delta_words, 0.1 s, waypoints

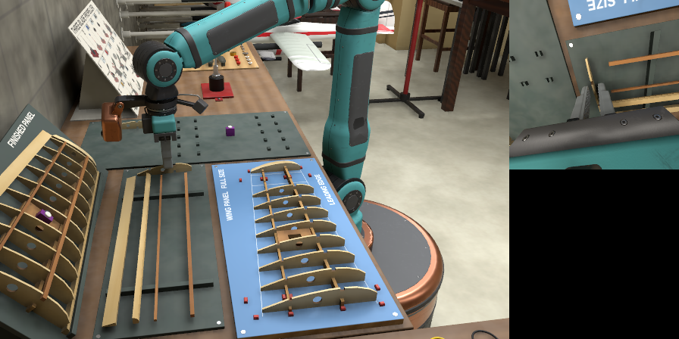R -198 511 959, 0 100 0, 21 0 -98, 16. Camera 538, 0 49 87, 100 0 0

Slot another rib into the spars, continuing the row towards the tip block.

R down 12 tipaway 0
